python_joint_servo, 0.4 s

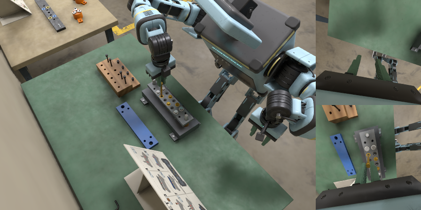R joints 152 25 -99 97 -62 92 -15, 477 -90 197, 0 0 -100, -99 10 0, 12. L joints 145 73 -85 126 112 -108 57, 371 333 173, 0 1 -100, 0 -100 -1, 42. Torso joints 342. Base. Camera 916 437 1028, -35 -44 -82, -76 65 -3
right.servo_j([2.661, 0.443, -1.722, 1.689, -1.077, 1.606, -0.253])
right.gripper.move(0.012)
left.servo_j([2.529, 1.267, -1.478, 2.205, 1.959, -1.883, 0.999])
left.gripper.move(0.042)
torso.move(0.342)
base.move(0.000, 0.000, 0.000)

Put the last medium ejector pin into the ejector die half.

right.servo_j([2.652, 0.446, -1.726, 1.703, -1.086, 1.595, -0.246])
right.gripper.move(0.000)
